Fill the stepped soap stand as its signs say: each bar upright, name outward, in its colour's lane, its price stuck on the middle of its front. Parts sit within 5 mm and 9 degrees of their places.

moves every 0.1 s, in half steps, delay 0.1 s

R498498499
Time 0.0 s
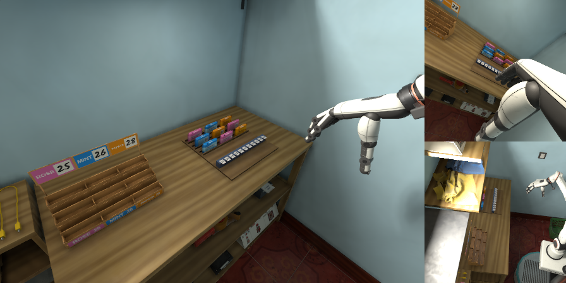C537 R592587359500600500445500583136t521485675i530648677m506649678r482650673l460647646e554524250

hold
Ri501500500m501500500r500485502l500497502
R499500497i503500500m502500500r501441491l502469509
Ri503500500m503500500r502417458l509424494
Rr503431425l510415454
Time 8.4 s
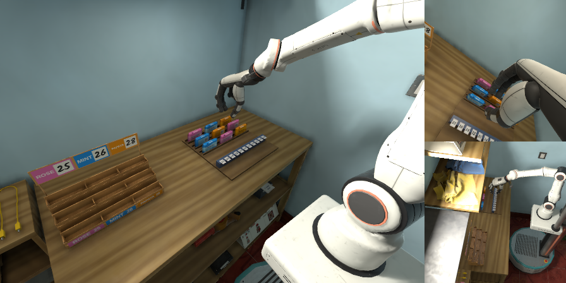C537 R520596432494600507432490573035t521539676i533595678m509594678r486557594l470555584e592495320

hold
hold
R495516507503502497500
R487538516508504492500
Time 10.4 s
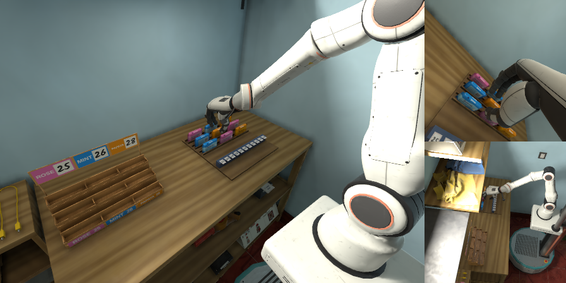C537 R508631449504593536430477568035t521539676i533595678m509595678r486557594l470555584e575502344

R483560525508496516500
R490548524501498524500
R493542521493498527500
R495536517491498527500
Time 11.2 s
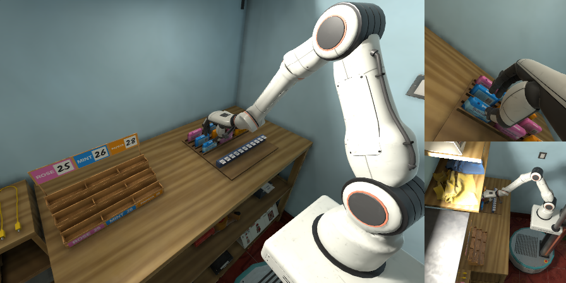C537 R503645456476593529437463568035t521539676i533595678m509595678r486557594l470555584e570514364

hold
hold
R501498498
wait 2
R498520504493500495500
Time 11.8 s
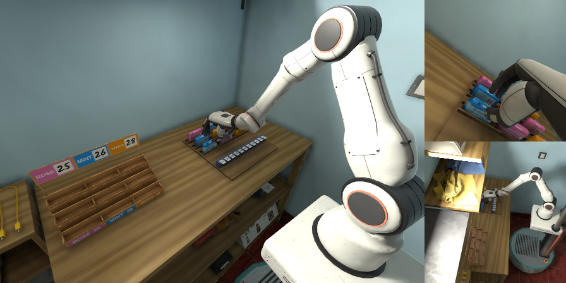C537 R503646456475593528437463568035t521539676i533595678m509595678r486557594l470555584e570514364

R494540508489500491500t500503500i500499500m500498500
R495546507490500492500t500505500i500496500m500496500
R499538502495500496500m500496500
R503522499t500504500i500496500m500496500
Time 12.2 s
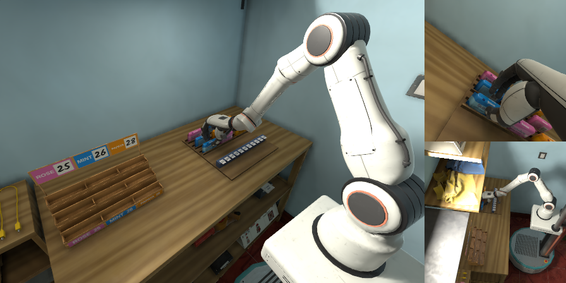C537 R502654457481596522435471570029t521542676i533592678m509592678r486557594l470555584e567519369

Rt500503500i500496500m500496500
Rt500503500i500496500m500496500
Rt500498500i500496500m500496500
Ri500496500m501500500
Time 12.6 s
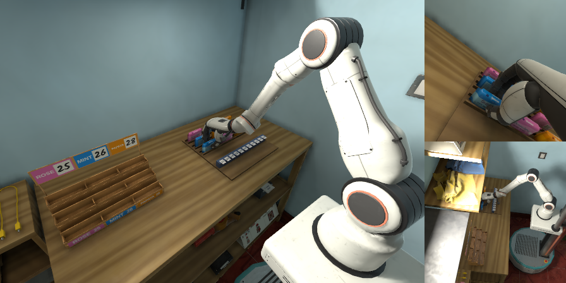C537 R502656457481596522435471571022t521544677i533587678m509587678r486557594l470555584e567520369

Rt500502500i500501500m501500500
R501496498t501508499i500501500m500498499r500500498l500500499
R503484497t501511498i499498499m499496499r500500496l501500496
R508470492i499495499m499495498r500500496
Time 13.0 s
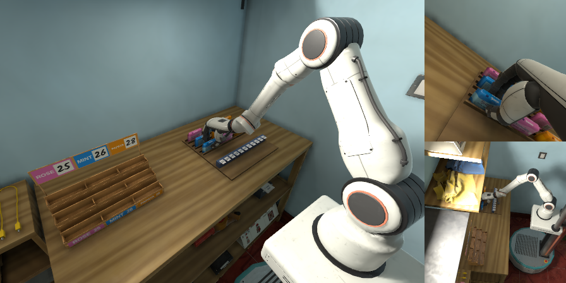C537 R502656457481596522435471571021t522545677i534588678m509587678r486557593l470555584e567519369

R522474474499500497500t500509498i499494499m500494498r500500496l501501496
R535488452495500496500r500500496l501501496
R541500443493500495500t500510497r500501496
R536506450493500495500t500508498i500497499m500497499r500500498l500500498
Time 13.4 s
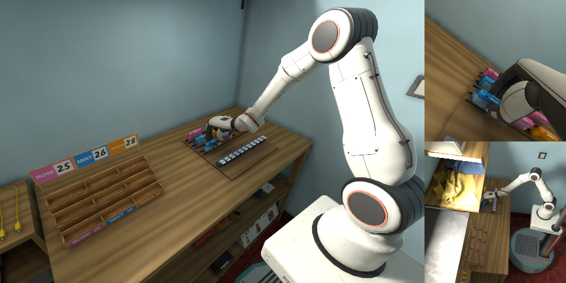C537 R508652450482596520435473571019t521546677i533585678m509585677r486557587l470556578e571513363

R522520468492500494500t500503500i500499500m500499500r500500501l500500501
R510528487492500492500t500499500i500501500m500501500r500500503l500500502
R503520497t500499500i500502500m500501500r500500502
R501504498t500498500i500502500m500502500
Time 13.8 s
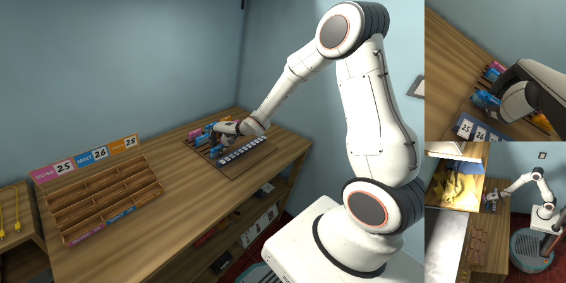C537 R512656445487598516434479572021t521545677i533587678m509586678r486557588l470557579e571513363

Rt500498500i500503500m500502500
Rt500495500i500505500m500505500r500500501l500499501
Rt500496500m500505500r500500503l500500502
Rt500498500l500500502
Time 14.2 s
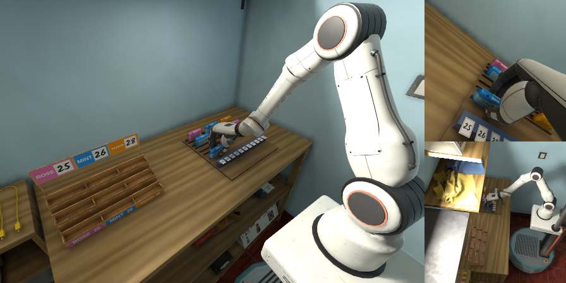C537 R512657444487598515434480572030t521540677i533592678m509592678r486557589l469556580e571513363

R503494499501500503500r500500503l500500502
R503480499508498508500r500500503l500500502
R504468495514498512500t500506500i500496500m500496500l501499503
R508464490520500519500t500507500i500495500m500495500
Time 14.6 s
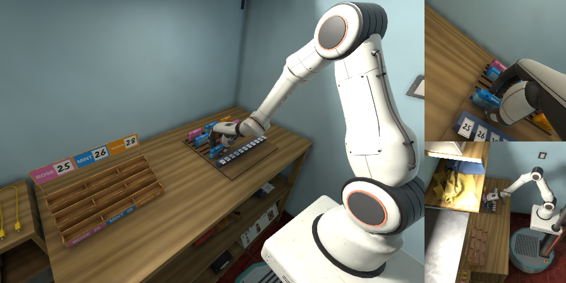C537 R512653444482596521434473570030t521541677i533592678m509592678r486557593l469556583e572512362

R517468481524502525500t500506500i500494500m500495500
R529480467526500526500t500505500i500494500m500495500
R537492457527500524500t500503499i500499499m500499499
R539504458525500523500t500507498i500497499m499497499r499501498l500501498
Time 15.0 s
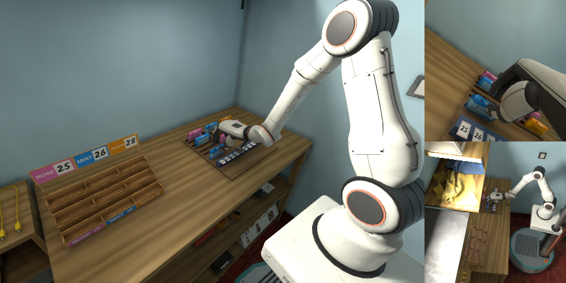C537 R516647439466586538442449563015t521549677i533585678m509586678r486557594l470555584e575512363

R534512460523500523500t500501500i500499500m500499500r499500500l500501500
R527516466519500521500t500504499i500497500m500497500r500500499l500500499
R522516472516500518500t501506498i500496499m500497499r500500496l500500496
R517514479512498514500t500498500i501500500m500499500r500500501l500499501
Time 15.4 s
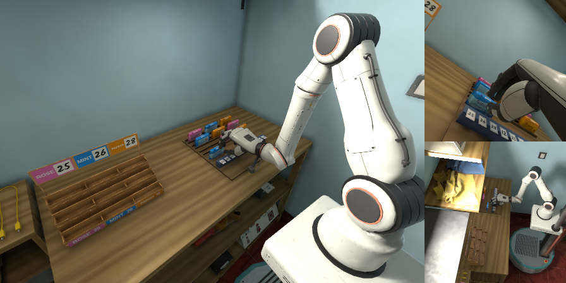C537 R522649433456574550450433555010t521552676i533583678m509584677r486557593l470556583e575522375

R512512486508498508500i500502501
Rm500501501r500500503l501500503
Rt500498501
R501498498
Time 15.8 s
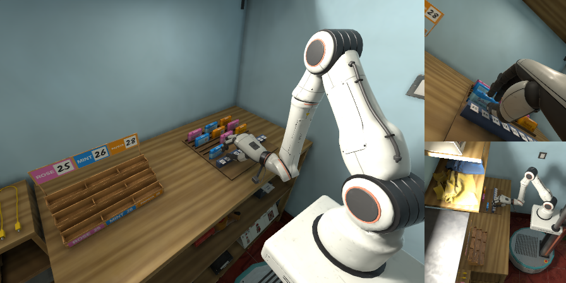C537 R523650431452570553453428551013t521550676i533584678m509584678r486557594l470555585e575526379

hold
hold
R502500496501500503500
R509500489505500504500
R521504481508500508500
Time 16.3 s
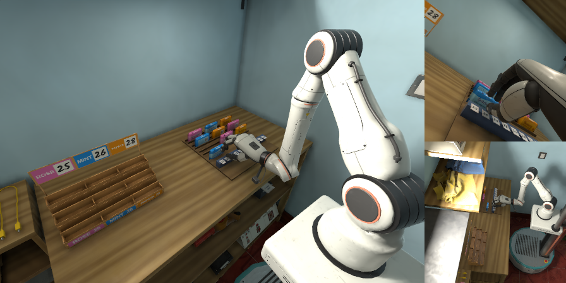C537 R523650431451569553453427551013t521549677i533584678m509584678r486557594l470556584e576527380

R529512473514502512500
R530520469519502517500
R523530475519500517500
R512534486515498515500
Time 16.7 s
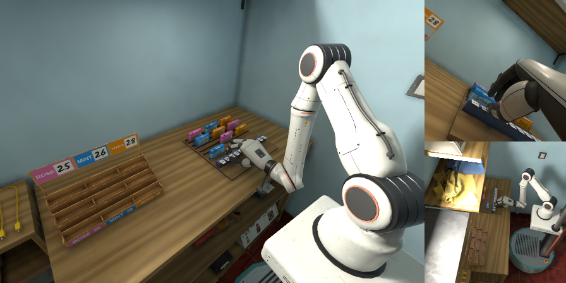C537 R529653425446558561461419543013t521549677i533584678m509584678r486557594l470556584e578543391

R502532496511498511500
R497524503506500507500
R491514507
R489506511
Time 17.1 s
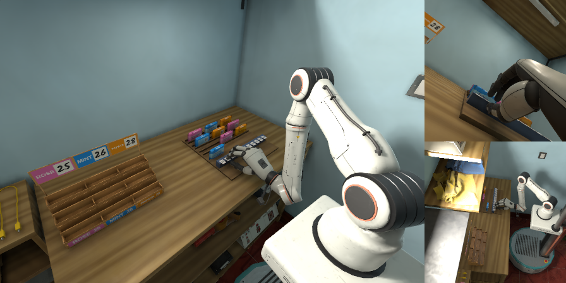C537 R529658426442550564466413537013t521549677i533584678m509584678r486557594l470556584e577554396

R491502507
hold
hold
Rt500502500i500497500m500498500
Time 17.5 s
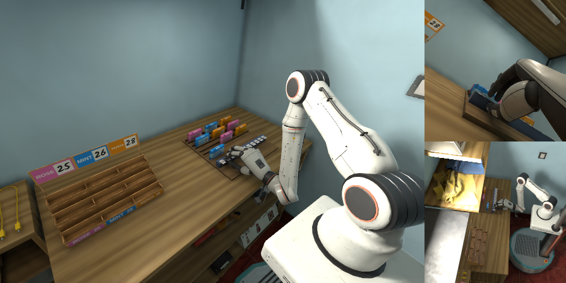C537 R527659427442550564466413537013t521549677i533584678m509584678r486557594l470556584e575554396

Rt500505500i500494500m500495500
Rt500505500i500494500m500495500
Rt500505500i500494500m500495500
Rt500505500i500494500m500495500
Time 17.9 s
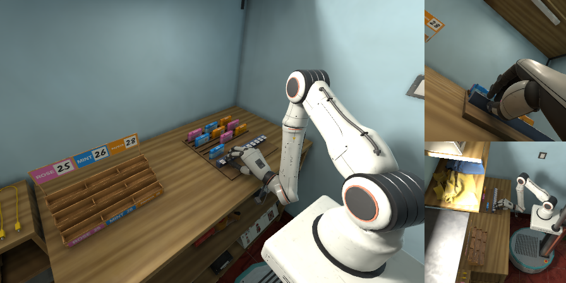C537 R527659427442550564466413537003t521554677i534578679m509578678r486557594l470556584e575554396

Rt500499500i500497499m500495500
Rt500504498i499497498m500499499r500500499
Rt501508497i499496498m500499498r500501496l500501497
Rt501512496m500498497r500500496l501500496
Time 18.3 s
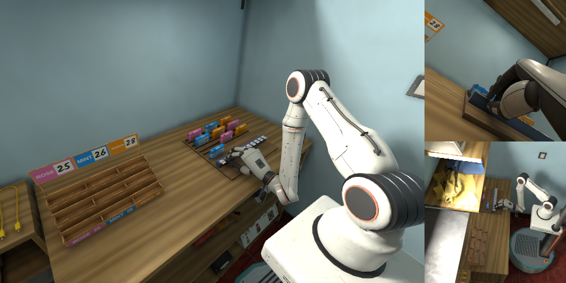C537 R527659427442550564466413537000t521555676i534576678m509576678r486557592l470556584e575554396

Rt501510497i499496498r500500496l501501496
Ri499495498m499496498r500500496l501501496
Rm499496499r500500496
Ri499494498r500501496l500501497
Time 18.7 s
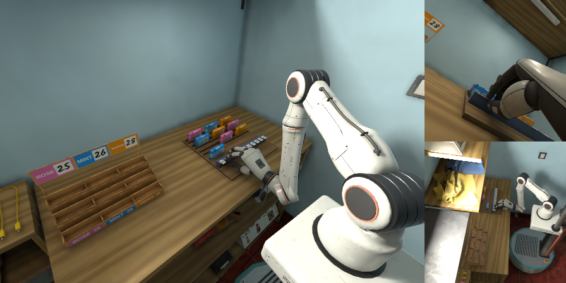C537 R527659427442550564466413537000t522557676i534576678m509577677r486557587l470557578e575554396

Rr500501496l500501497
R503492499
R501482498499500497500i498494498r499501496l500501497
R500474500497500497500
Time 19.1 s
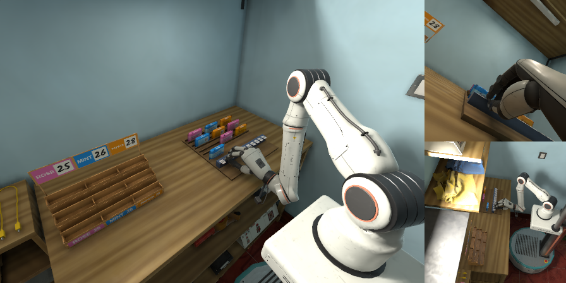C537 R528657427442550564466414537000t522557676i534575678m509576677r486558583l470558575e576552395

R497468503497500497500t500506498i499496499m500498499
R484458517497500497500t500502500i500499500m500499500r500500501l500500501
R471450533495500496500t500499500i501501500m500501500r501500502l500499502
R467454538495500496500t500498500i500502500m500501500
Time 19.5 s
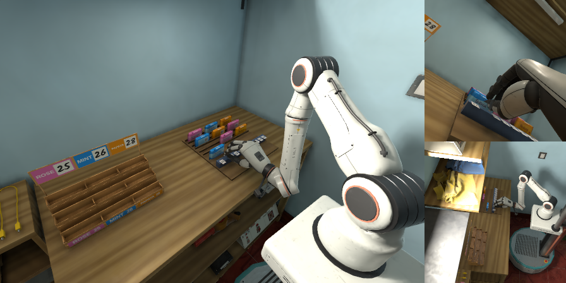C537 R523648432444554562463416540000t522557676i534575678m509577678r486558583l469558575e574540389

R468462534497498497500t500498500i500503500m500502500r500500501
R470472535497498497500t500497500i500503500m500503500
R469476537497498497500t500494500i500507500m500505500r500499501l501500501
R471480533497498497500t500487500i500512500m500510500r500499505l500500502
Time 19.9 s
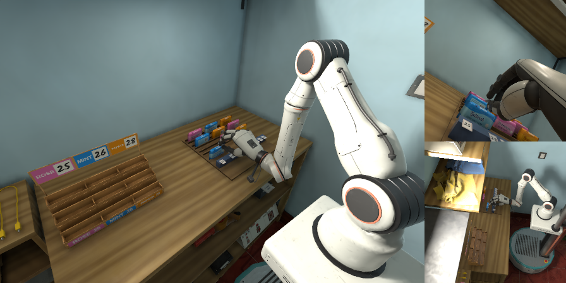C537 R517643439444557560461418541005t521553676i534579678m509580678r486558583l469558576e572531382

R477484529497498497500t500479500i500515500m500515500r500499506
R488490519t500480500i500511500r500500506l500499502
Rt500485499i500506500r499501505l501497505
R501498498500500500500t500493500r500500503
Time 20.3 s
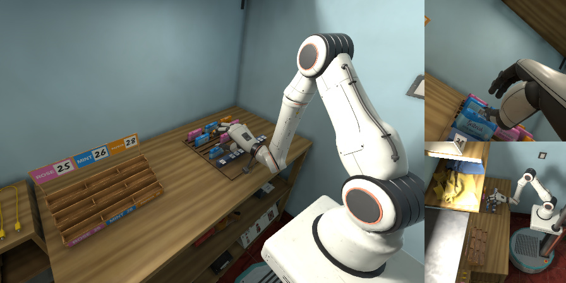C537 R513641443444559559459419542043t521531676i534594678m509595678r486557591l469556579e572528380

Rt500498500r500500503l501498504
Rt500501500l501500503
Rt500504500
Rt500505501
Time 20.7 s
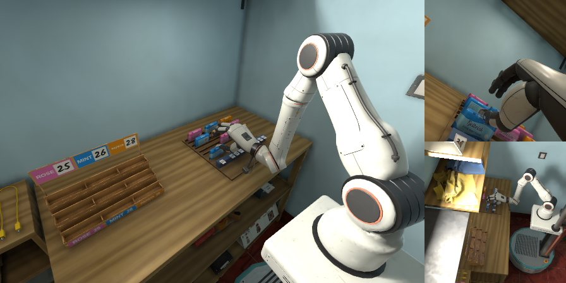C537 R513641443444559559459419542044t521530676i534595678m509595678r486557594l470555584e572528380

R503502499498500499500t500505501
R502512496495500496500t500505501
R502522496491500490500t500504500
R500524496486500486500t500503500
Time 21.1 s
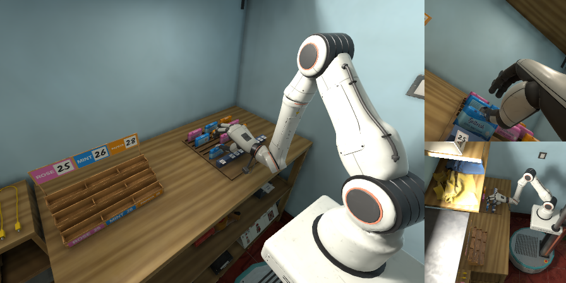C537 R514646443447564556455423546038t522536677i534595678m509595678r486557594l470555584e572528380

R501520498483500484500t500502500
R500516500480500481500t500502500
R499514502479500478500
R496514505475500477500
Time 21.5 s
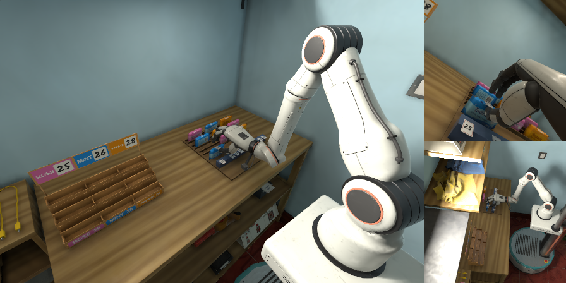C537 R513650443456577546446436555036t522538677i534595678m509595678r486557594l470555584e572522374

R493514506470500472500t499500500
R492512508469500470500
R492512510468500467500t499499500
R492514510468500467500
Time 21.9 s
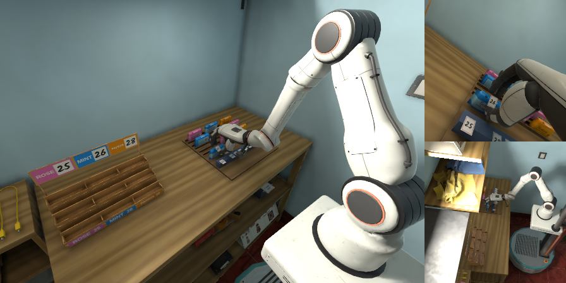C537 R512655444477594523434467567036t521538677i534595678m509595678r486557594l470555584e572515366

R492514510469502470500t500501500
R494512510476502475500t500501500i500496500m500496500
R494510508482500480500
R495512507487500484500i500496500m500496500
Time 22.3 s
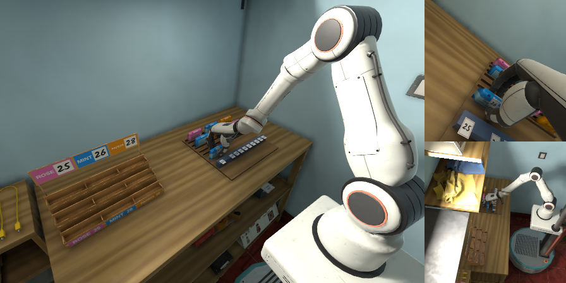C537 R511659445493599507431490571032t521539677i534592678m509592678r486557594l470555584e570515365

R496512505489500489500i500496500m500496500
R498512504492500492500i500496500m500496500
R500510504496500494500i500495500m500496500
R501508503497500497500i500495500m500496500
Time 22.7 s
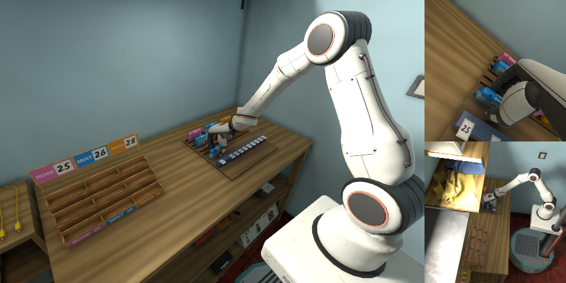C537 R510662446499600501430499572028t521538677i534587678m509587678r486557594l470555584e568517367

Ri500495500m500496500
Ri500495500m500495500
Ri500495500m500495500
Ri500495500m500495500
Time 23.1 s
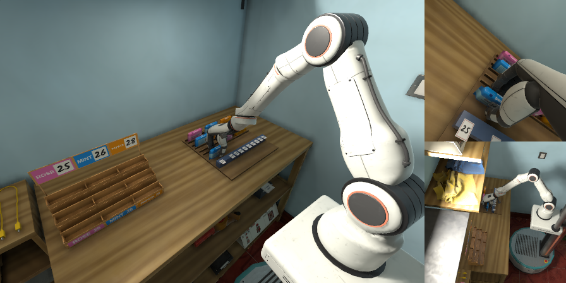C537 R511662446500600500430500572022t521539677i534581678m509582678r486557594l470555584e567518367

Ri499495500m500495500
Ri499500500m500495500
Rt501505500i499499500m501500500
Rt501509499i500497499m500500499r500500499l500500499
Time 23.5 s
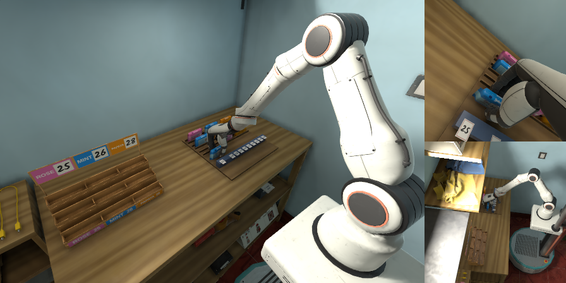C537 R511662446500600500430500572020t521538677i533579679m509578678r486557594l470555584e567518367

Rt501513497i499495498m500498498r500500496l500501497
Rt501513497i499493498m499495498l501500496
Rm500494497r500500496l501501496
Ri499493498r500500496l501501496
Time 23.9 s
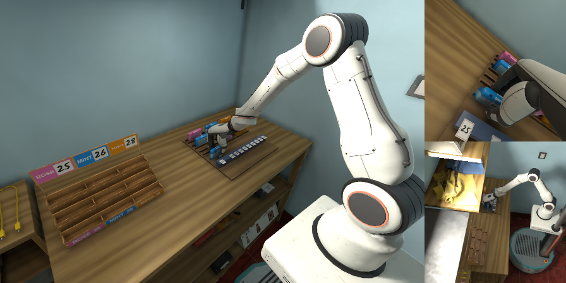C537 R510662446500600500430500572018t521540677i534578679m509579678r486557589l470556580e567518367

Rr500500496
R501500498r499501496l500501497
R501502498r499501496l500501497
R501502498t501510498i498495498m499496498
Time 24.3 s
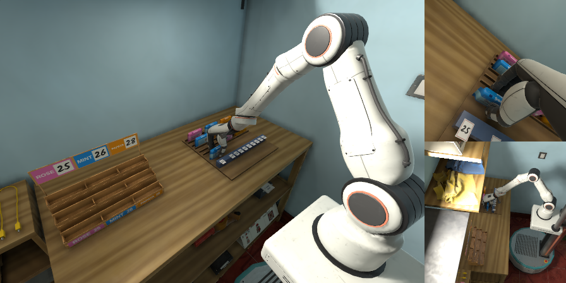C537 R510663446500600500430500572017t521540677i534578679m510579678r486558585l470557576e567518367

R501504498t501504499i499498499m500498499r501500500l501500500
Rt501500500i500501500m500501500r501499502l501499502
R503504499t500499500i501502500m500502500
Rt500499500i500502500m500502500
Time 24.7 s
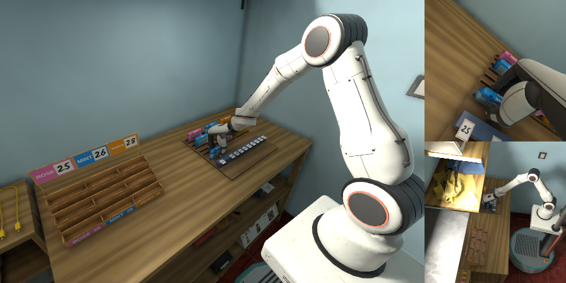C537 R510663446500600500430500572020t521538677i534579679m509580678r487557586l470557577e567518368

R504492495t500498500i500502500m500502500
R505482493502500501500t500495500i500505500m500505500r499500501l500500501
R507476494505500504500i500511500m500510500r499500503l500499502
R507480494504500506500t500499500r499501505l500499505
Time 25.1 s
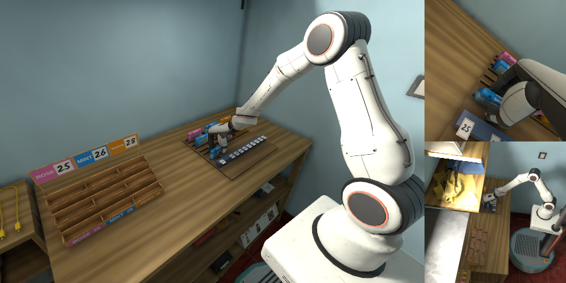C537 R511660445499600502430498572030t521535677i534586678m509586678r486557587l470556578e568516366

R505484493505500509500t500503500r500501505l500499505
R503486493509500510500t500505500r500500503l500500504
R506492492512500512500t500506499r500500503l500500503
R507494494514500512500
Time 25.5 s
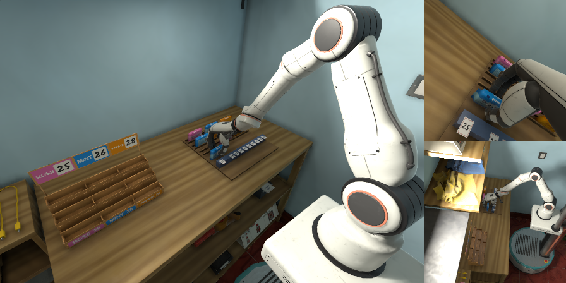C537 R511657444492599508431488571031t521539677i534592679m509591678r486557592l469556584e570514364

R506498496512500512500t500502500
R505498498511500511500
hold
hold
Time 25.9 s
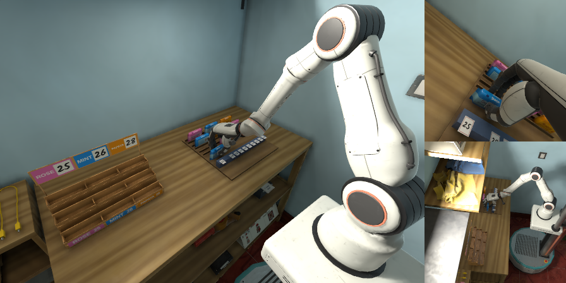C537 R512657445485598516432478570029t521541677i534592679m509591678r486557594l469555585e571514364

R501498498502500501500
R502498496
R502498496500500500500
hold
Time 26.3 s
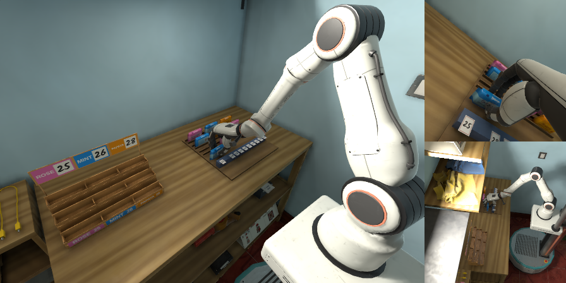C537 R512657444484597517432477570029t521541677i534592679m509591678r486557594l469556585e571514364

hold
Rt500502500i500496499m499499500
Rt500505500i500493499m499495500
Rt500505500i500494500
